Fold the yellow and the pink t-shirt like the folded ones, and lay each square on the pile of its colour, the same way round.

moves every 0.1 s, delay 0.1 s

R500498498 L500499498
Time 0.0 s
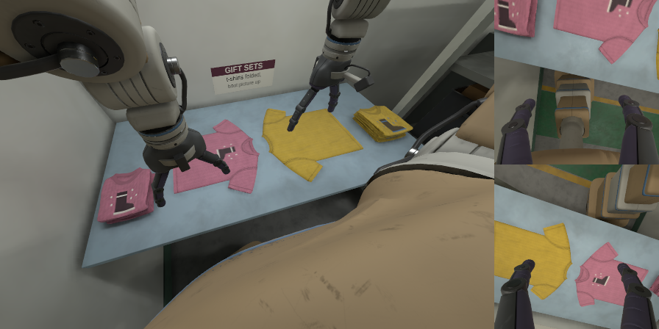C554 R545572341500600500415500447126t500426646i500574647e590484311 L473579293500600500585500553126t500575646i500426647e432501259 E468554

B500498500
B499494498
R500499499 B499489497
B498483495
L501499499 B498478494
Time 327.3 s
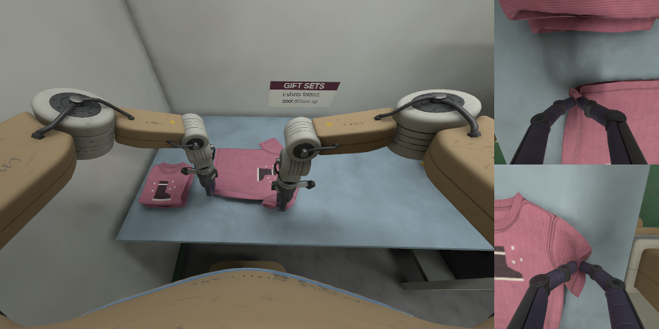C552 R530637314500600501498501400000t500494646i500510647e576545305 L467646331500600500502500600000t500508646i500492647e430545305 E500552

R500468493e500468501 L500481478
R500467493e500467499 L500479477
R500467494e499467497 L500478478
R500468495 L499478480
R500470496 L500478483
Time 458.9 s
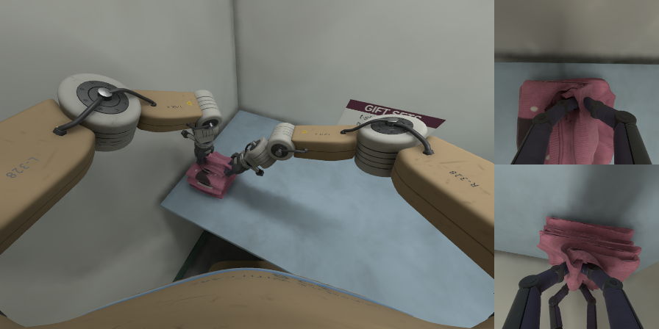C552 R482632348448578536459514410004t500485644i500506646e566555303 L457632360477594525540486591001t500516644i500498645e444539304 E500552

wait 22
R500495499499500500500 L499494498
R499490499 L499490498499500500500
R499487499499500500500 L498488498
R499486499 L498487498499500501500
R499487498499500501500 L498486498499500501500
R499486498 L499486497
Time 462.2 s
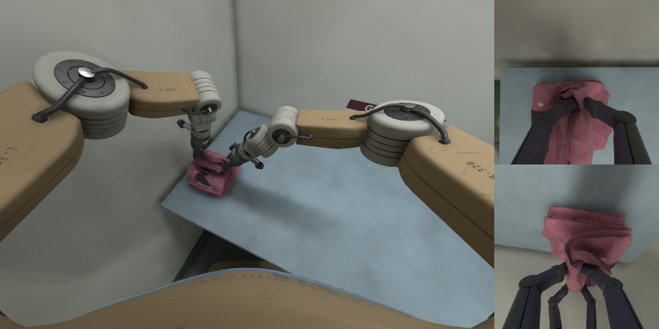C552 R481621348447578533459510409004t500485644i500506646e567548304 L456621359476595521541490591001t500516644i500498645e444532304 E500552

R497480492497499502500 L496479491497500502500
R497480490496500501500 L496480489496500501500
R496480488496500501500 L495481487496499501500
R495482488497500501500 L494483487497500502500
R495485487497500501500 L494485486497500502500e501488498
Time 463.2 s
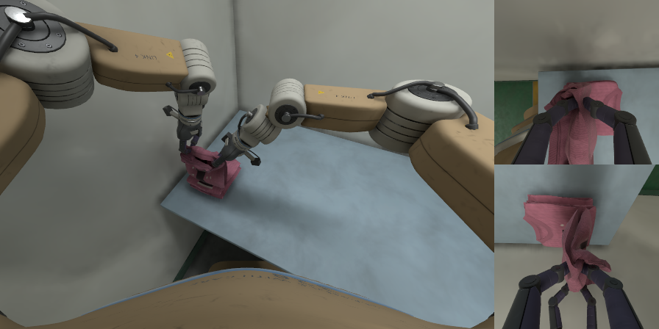C552 R476605336443579522459495409004t500486644i500506646e568541305 L451605348470595509541505591001t500516644i500498645e441517302 E500552

R492493480495500503500 L492493480494500502500e499492497
R492494480495500502500 L492495480494500503500e500491496
R492497481495499502500 L492496480495500503500
R492498482496499502500 L492498481496500502500
R493500481496500502500 L492500481496500501500
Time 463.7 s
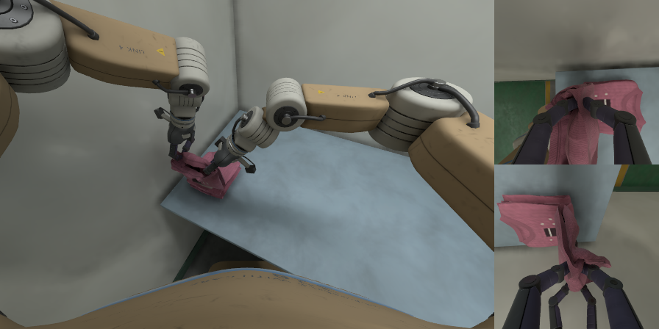C552 R472603327439578515459485410004t500486644i500506646e567540305 L446603338466594500540515590001t500516644i500498645e439512301 E500552

R492501480496500502500 L492501480496500501500e495496499
R492502480497500502500 L492502480496500502500e498495498
R493503482497500501500 L493502481497500502500e498497499
R494504483497500501500 L493503483497500502500
R495504486497500502500 L495504486496500501500
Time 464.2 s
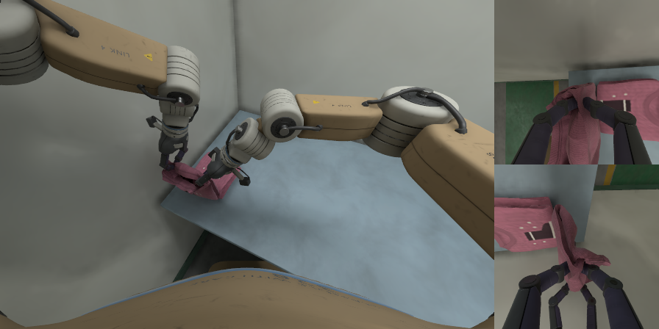C552 R467604317437577510460479411004t500486644i500507646e565543305 L442604328463593494540521589001t500516644i500498645e435509300 E500552

R496504489497500502500 L496505489496499501500
R498505492497500501500 L498505492
R499506494 L499506494499500501500
R499508495 L499508495
R499509496 L499509496499500500500
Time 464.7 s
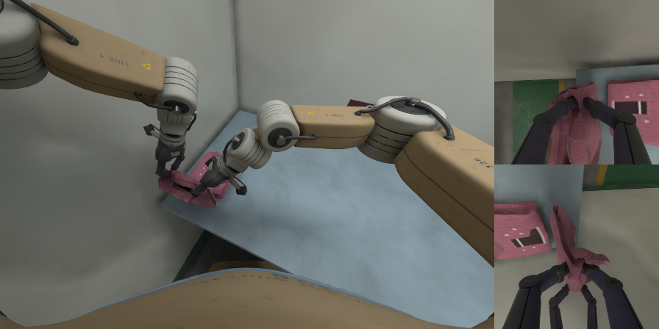C552 R465608312435576506460474412004t500486644i500507646e565547305 L440607323462592490539526588001t500516644i500498645e434511301 E500552

R500510497499500501500 L499510496499500500500
R500510498 L500510497
R501507499 L501506498
hold
hold
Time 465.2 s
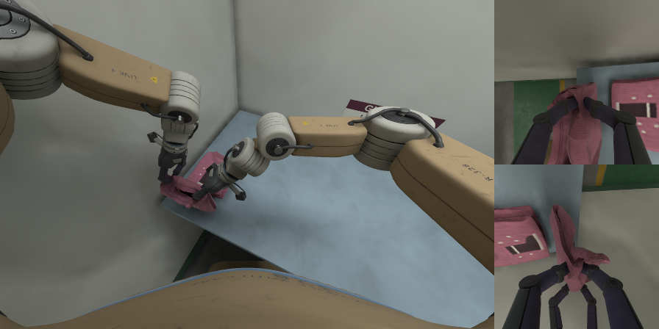C552 R465613311435576506461472412004t500486644i500507646e564551304 L440613322461592489539527588001t500516644i500498645e434515302 E500552

hold
hold
hold
hold
hold
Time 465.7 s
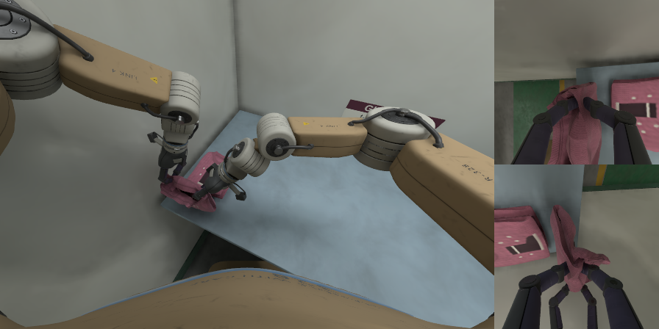C552 R465613311435576506461473412004t500486644i500507646e565551304 L440613322461592489539527588001t500516644i500498645e434515302 E500552

hold
hold
R503498503 L502499503
R505499507501500500500 L504499507501500500500
R506499510501500499500 L506499509
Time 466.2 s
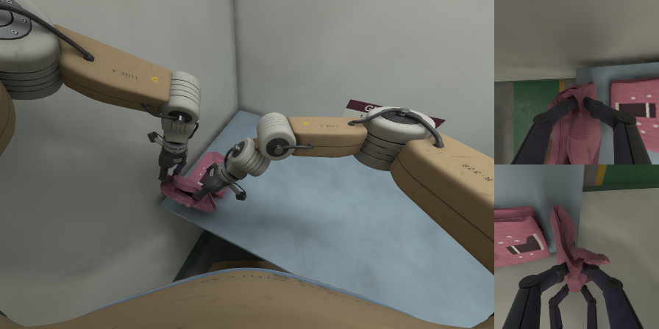C552 R465613312435576506461473412004t500486644i500507646e565551304 L440613323461592489539527588001t500516644i500498645e435515302 E500552

R506499510501500499500 L506499510501500500500
R506499509 L506499509501500499500
R506500509501500500500 L505499509502500499500
R505500509502500500500 L505500509
R505500509 L505500509502501500500
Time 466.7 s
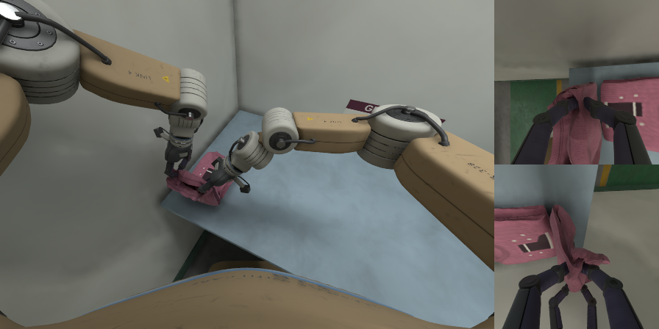C552 R468613318436576507460475412004t500486644i500507646e566550304 L442613329462592490539525588001t500516644i500498645e439517302 E500552

R505500509501500499500 L505500508502500499500
R505500509502500499500 L505500508502500499500
R505500508503500499500 L504501508502500499500
R505501508 L504501508503500499500
R505502509502500499500 L504501508503500499500
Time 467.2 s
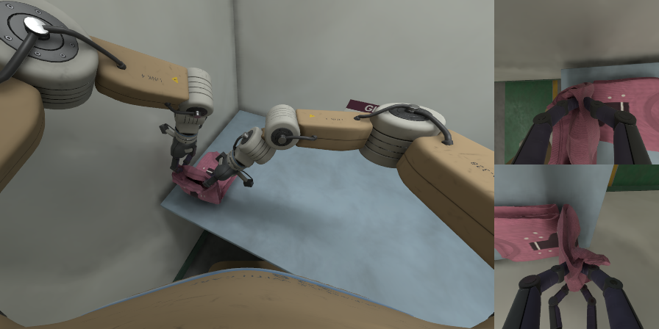C552 R470614323436577510460478411004t500486644i500507646e567549304 L445614334463593493540522589001t500516644i500498645e442519302 E500552

R505502509502501499500 L505501508502500499500
R505501509502501499500 L505502508502500499500
R505502508502500499500 L504502508503500499500
R505502508503500499500 L504502508503500499500
R504502508503500499500 L504503508503500499500
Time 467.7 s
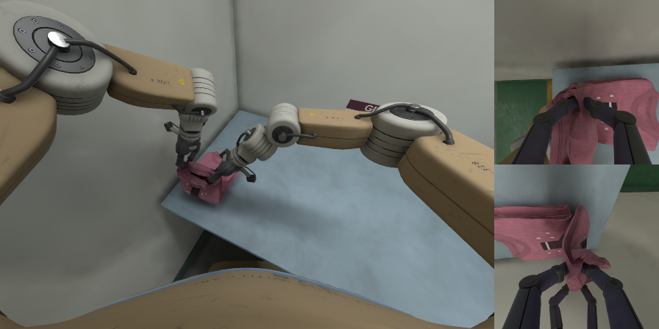C552 R473616329438577512460482410004t500486644i500506646e568549304 L447615340465594497540518590001t500516644i500498645e445521303 E500552

R504503507502500499500 L504503507
R504503507502500499500 L504503507503500499500
R505504508503500499500 L504504507503501499500e504511501
R505504508503500499500 L504504507503501499500e505513501
R505505508503500498500 L504505507503500499500e505513501
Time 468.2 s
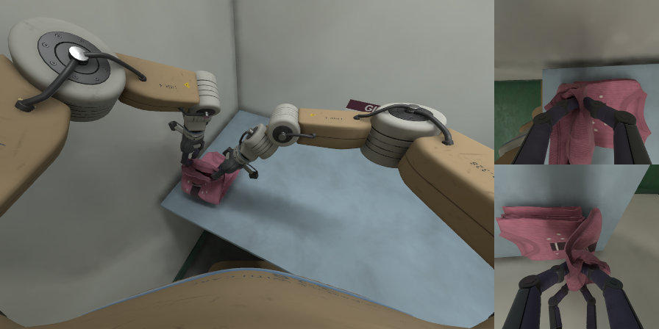C552 R475618333439578516460487409004t500486644i500506646e568550304 L450618345467594501540513591001t500516644i500498645e447525303 E500552

R504505507503501498500 L503505507503500499500e504513501
R504506506503500499500 L503506506503500498500
R504505507503500499500 L503505506503500498500
R504505506503500499500 L503505505503500499500
R503505505503500499500 L503505505503500499500
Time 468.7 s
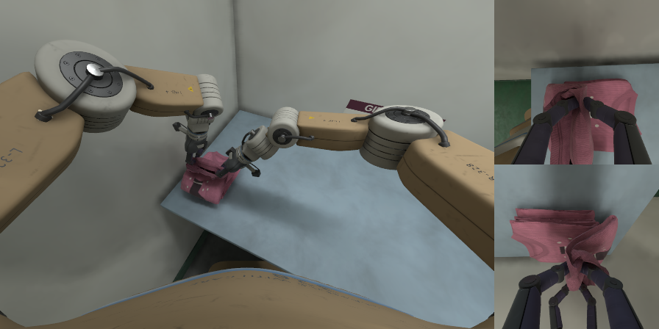C552 R477622339442579520459493409004t500486644i500506646e568551304 L452622350469595506541507591001t500516644i500498645e448530303 E500552

R503505505 L503505504503500499500
R502505505502500499500 L502505504502500499500
R502505504502500499500 L502505503502500499500e504515501
R503505504502500499500 L502505503502500499500e503516500
R503505503502500499500 L501505502502500499500
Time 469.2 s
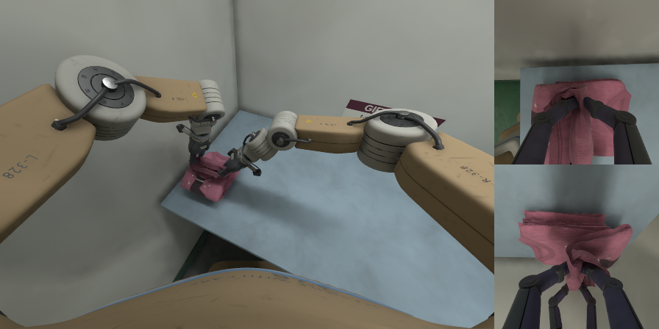C552 R478626342443579523459497409004t500486644i500506646e567552304 L453625353471595510541503591001t500516644i500498645e449534303 E500552

R503506503502500499500 L502505502502500499500
R502504503 L502504502
R502505502502500499500 L501505502502500500500
R502505502 L501505501502500499500
R501504502502501499500 L501505501502500499500
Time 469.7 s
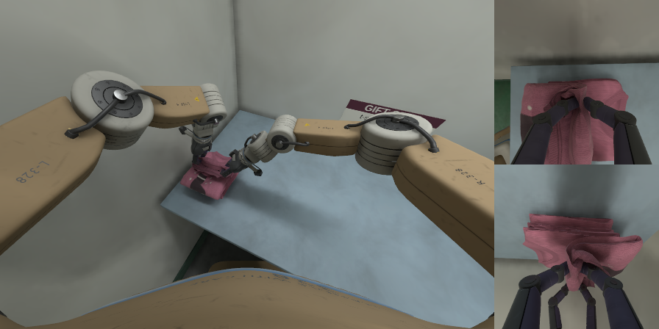C552 R480629344444579525459500409004t500486644i500506646e566554303 L454628355472595512541500591001t500516644i500498645e450538303 E500552

R501502501
R501500499501500500500
hold
hold
hold
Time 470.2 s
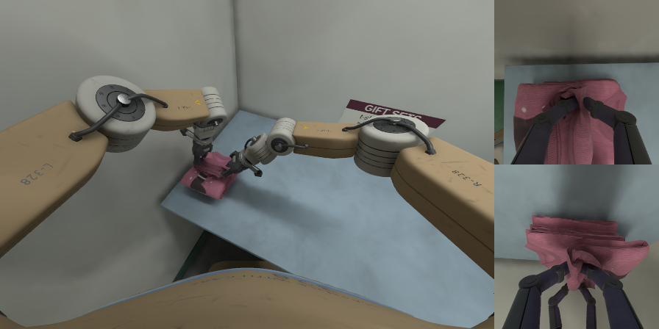C552 R480630345444579527459502409004t500486644i500506646e566555303 L455630356472595514541499591001t500516644i500498645e450539303 E500552

L499499497
hold
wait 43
R501498500501500499500i500466477 L500498499502500499500
R501498501502500499500t500515493i500475484 L500498499503500499500t500485494i500521486
R501497501503500499500t500498499i500500496 L500497500503500499500t500501500i500496498
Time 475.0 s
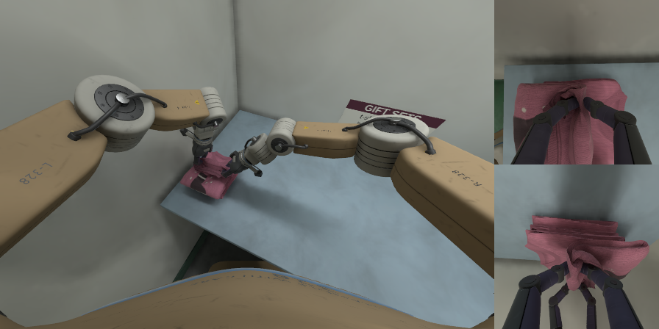C552 R480630345445579528459503409004t500486644i500506646e566555303 L455630356473595515541497591001t500516644i500498645e448538304 E500552

R501497501504500499500t500483501i500523500 L501497501503500499500t500515502i500472502
R502497502504500499500t500480502i500528501 L501497501503500499500t500519502i500467502
R502497503503500499500t500482501i500528501 L501497501503500498500t500517501i500471502
R502497503503500498500t500493501i500513501 L501497501503500498500t500507500i500487500e494502501
R502497502503500498500t500499500i500504500 L501497502503500499500t500501500i500496500e497504500
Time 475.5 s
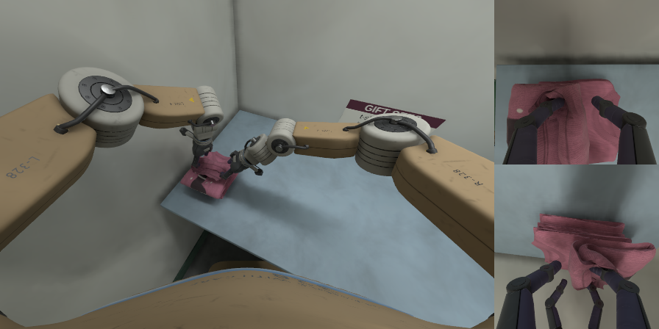C552 R481630347446578532459509409049t500466646i500531646e566554303 L455629358475595520540492591048t500534646i500469647e446537304 E500552

R502497502503500499500t500502500i500499500e497496501 L501498502503500499500e498503500
R502497502503500499500 L501497502503500499500
R501496503503500499500 L501496502503500499500
R502498502503500498500 L502498501503500498500i500501500
R502497502503500498500 L501497501503500498500
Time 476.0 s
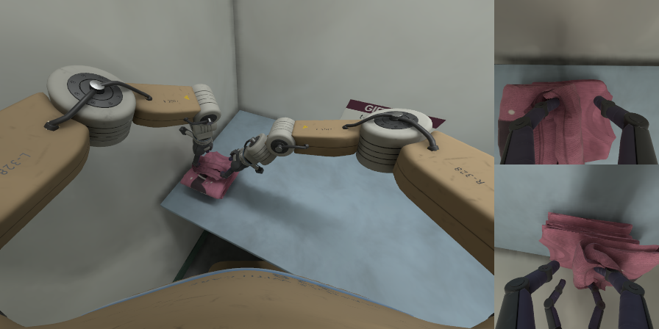C552 R482629349448578536459515410053t500465646i500534646e566552304 L456629360477594525540486591053t500535646i500465646e444537305 E500552

R502497502503500499500 L501498501503500499500
R502498501503500499500 L501498501503500499500
R502498501503500499500 L501498500503500499500
L500497499
L500498498501500499500
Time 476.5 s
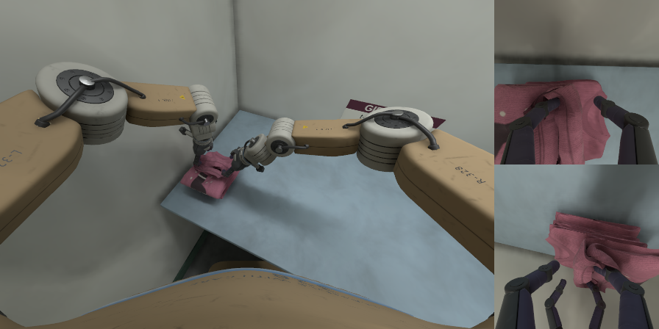C552 R483628350450577540460520411053t500465646i500534646e565552304 L457628362479593530540480590052t500535646i500466647e441536305 E500552

hold
hold
hold
hold
R501498500502500499500 L501498500501500500500
R502498502503500499500 L501498502502500499500
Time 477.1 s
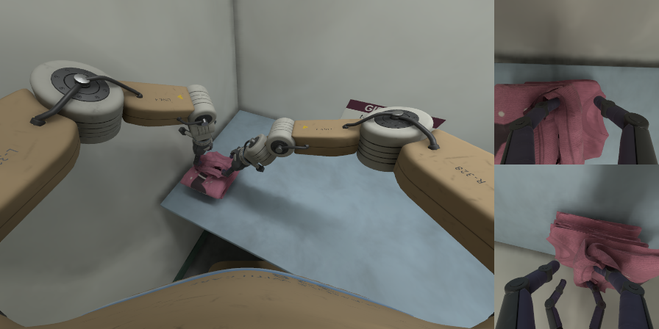C552 R483628351450577540460521411053t500465646i500534646e566552304 L457628362480593531540479589052t500535646i500466647e440535305 E500552

R502498503503500499500 L502498503503500499500e498507500
R503498504503500499500 L502497503503500499500e498507500
R503497505503500498500 L502497504503500499500
R503496506503500498500 L502496505504500499500
R504499504503500498500 L503499504503500499500
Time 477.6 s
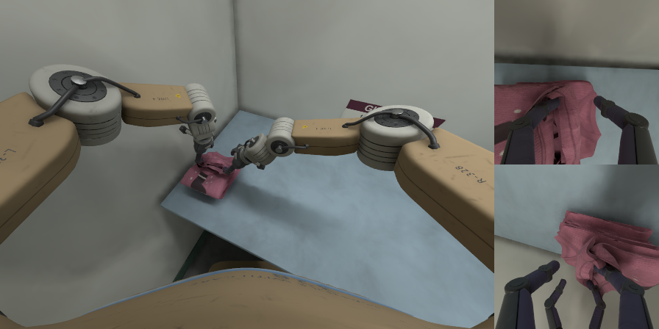C552 R484628354452576545461527412053t500465646i500534646e565551304 L458628364482592535539474588052t500535646i500466647e439537305 E500552

R504497506503500499500 L503497506503500498500
R504497506503500499500 L503497505503500498500
R503497506503500499500 L503497505504500499500
R503496506503500499500 L503497505504500499500
R503497505503500499500 L503497505503500499500
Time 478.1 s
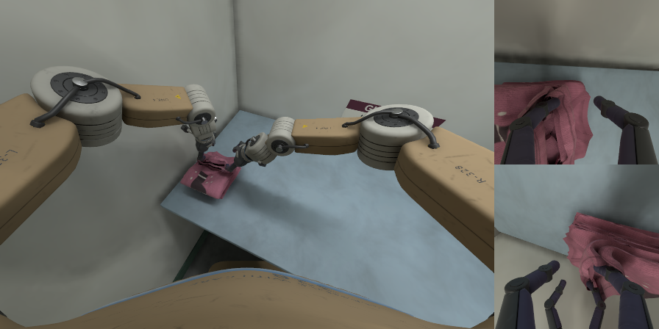C552 R486627358454574549462533414053t500465646i500534646e565551304 L460627369484590541538467586052t500535646i500466647e439537305 E500552

R504497505504500499500 L503497505503500498500
R503498504503500498500 L503498504503500498500
R503497504503500498500 L502498503503500499500
R502497503503500499500 L501497502503500499500
hold
